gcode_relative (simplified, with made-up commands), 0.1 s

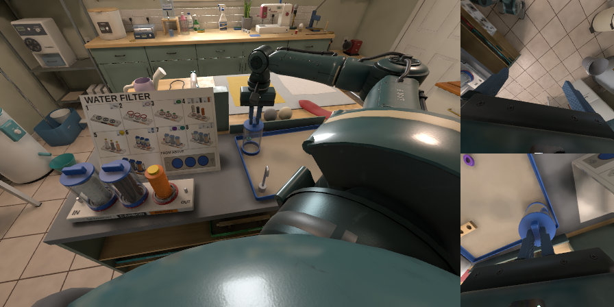R 400 -495 1032, 0 0 -100, 71 70 0, 13. L 330 419 1206, 0 0 -100, 0 100 0, 110. Base. Head -45 46. Camera 86 -57 1403, 49 -49 -72, -71 -71 0

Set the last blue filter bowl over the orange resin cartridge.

T1 G91 G1 X0.0 Y-0.1 Z6.5 A0.0 B0.0 C0.0 S0.1
